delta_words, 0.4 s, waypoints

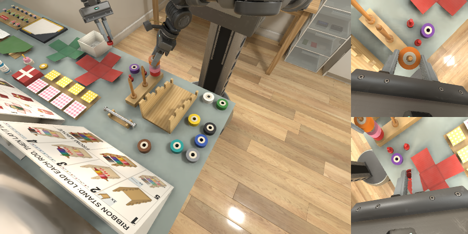R -269 454 679, 29 89 -35, -77 0 -64, 11. L -73 499 608, -45 89 -2, -4 1 100, 47. Camera 1437, 3 84 53, 100 -3 0

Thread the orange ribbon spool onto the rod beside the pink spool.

R right 0 close 11 L left 1 down 16 tipaway 0 close 9
